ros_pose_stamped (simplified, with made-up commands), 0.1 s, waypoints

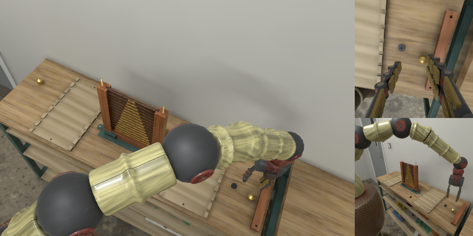R 597 -472 131, 0 2 -100, 24 -97 -2, 52. Base. Camera 72 -278 1103, 54 15 -83, 42 -90 12
pose: {position: {x: 0.5971, y: -0.4717, z: 0.1315}, orientation: {x: -0.993, y: -0.119, z: -0.002, w: 0.008}}
gripper: {position: 0.0523}
base: {forward: 0.0000, left: 0.0000, turn_left: 0.000}

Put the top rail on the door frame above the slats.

pose: {position: {x: 0.5999, y: -0.5341, z: 0.0851}, orientation: {x: -0.999, y: -0.032, z: 0.000, w: 0.002}}
base: {forward: 0.0001, left: -0.0005, turn_left: 0.000}
